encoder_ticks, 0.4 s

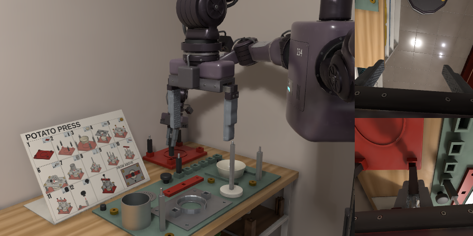R joints 80 72 -102 64 -61 19 30, 480 -540 111, 15 20 -97, -81 59 -1, 15. L joints 167 51 -144 123 -82 42 -165, 378 278 423, 0 0 -100, -78 62 0, 110. Torso joints 864. Base. Camera 393 926 615, 4 -96 -26, -100 -4 -1
2954,2871,885,2772,1355,2265,2394,15,3952,2626,415,3444,1118,2521,167,110,864,0,0,2048

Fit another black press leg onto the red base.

2935,2874,898,2768,1376,2266,2449,0,3952,2626,415,3444,1118,2521,167,110,864,0,0,2048
